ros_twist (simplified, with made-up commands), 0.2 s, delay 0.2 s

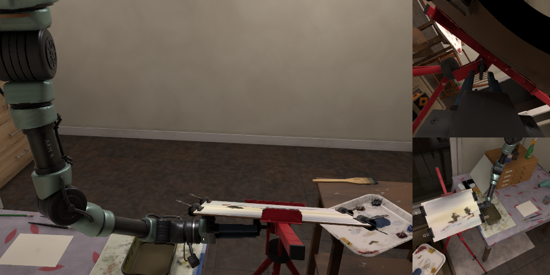R 496 140 917, 100 7 4, 0 -48 88, 30. Camera 470 -605 1545, -11 89 -43, 99 12 -1

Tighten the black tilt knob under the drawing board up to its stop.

twist: {linear: {x: 0.000, y: 0.000, z: 0.000}, angular: {x: 0.00, y: 0.00, z: 0.00}}
gripper: {position: 0.000}
